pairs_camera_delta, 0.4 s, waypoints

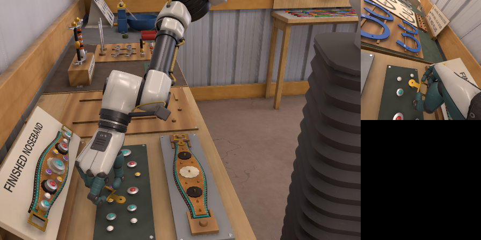R -147 158 692, 0 90 44, -38 40 -83, 19, tips 17 23 107, 17 69 108, 6 45 63, -10 42 56, -22 42 51. Base. Camera 498, 0 -89 -46

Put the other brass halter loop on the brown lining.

position x=+1 y=-1 z=+0 rotation rx=-0.3 ry=+0.0 rz=+0.1 grip=-15 thumb thumb_x=+0 thumb_y=+5 thumb_z=-1 index index_x=+1 index_y=-7 index_z=-3 middle middle_x=+0 middle_y=+0 middle_z=+1 ring ring_x=+0 ring_y=+0 ring_z=+0 little little_x=+0 little_y=+0 little_z=+0 | base forward=+17 left=-5 turn_left=+4.1
